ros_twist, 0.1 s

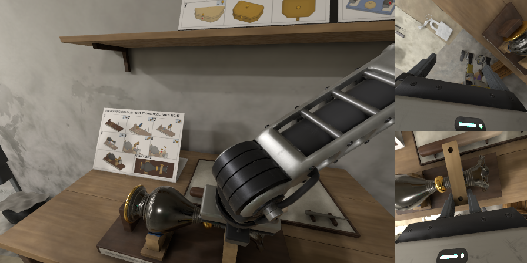R 338 -131 164, 40 -17 -90, -40 -92 0, 28. L 380 300 308, 0 0 -100, 0 -100 0, 110. Base. Camera 131 -17 463, 90 -17 -39, -19 -98 0

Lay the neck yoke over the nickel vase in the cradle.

right_twist: {linear: {x: -0.001, y: 0.002, z: -0.077}, angular: {x: 0.00, y: 0.00, z: 0.00}}
right_gripper: {position: 0.017}
left_twist: {linear: {x: 0.000, y: 0.000, z: 0.000}, angular: {x: 0.00, y: 0.00, z: 0.00}}
left_gripper: {position: 0.110}
cmd_vel: {linear: {x: 0.000, y: 0.000}, angular: {z: 0.00}}
